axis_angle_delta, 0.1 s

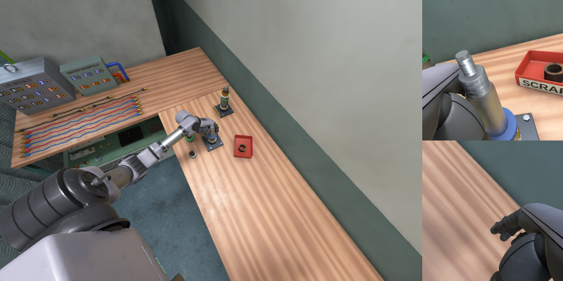R 290 -414 102, 0 0 -100, 100 0 0, 96, tips 15 -12 123, 26 105 124, 5 106 125, -16 106 122, -40 102 103. L 512 380 91, 2 -34 -94, -100 -1 -2, 43, tips 15 -17 124, 23 -76 125, 5 -74 125, -12 -42 56, -28 -40 51. Base. Head 48 62. Camera 203 47 879, 31 34 -89, 74 -67 0

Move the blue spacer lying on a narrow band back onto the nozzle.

right position: 0.0 0.0 0.0
left position: 0.0 0.0 -0.3; rotation: 0.77 -0.37 0.52 0.2; gripper: 2.8; thumb: 0.2 -2.0 -0.4; index: -0.1 1.1 -0.2; middle: 0.0 1.1 -0.3; ring: 0.0 0.0 0.1; little: 0.0 0.0 0.0
base: 0.0 0.0 0.0
head: -0.2 0.0
